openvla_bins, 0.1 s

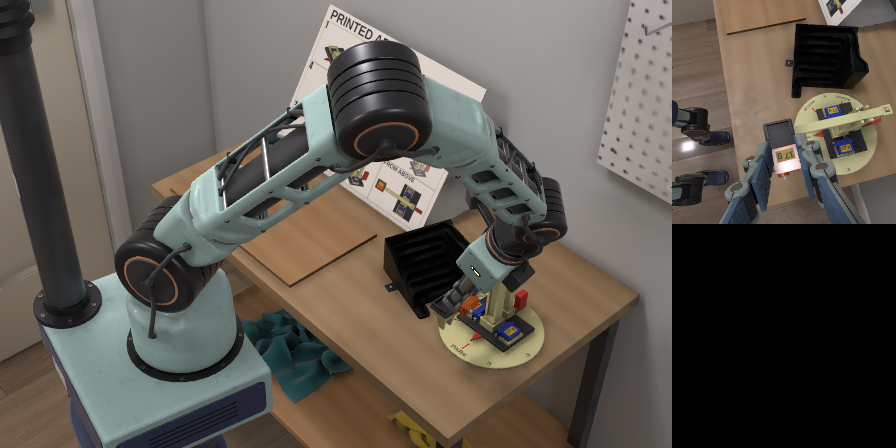R 188 102 1470, -21 42 88, 75 -51 42, 27. Base. Camera 1211, 0 -77 -64

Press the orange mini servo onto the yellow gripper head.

126 127 130 128 128 128 0 128 128 128
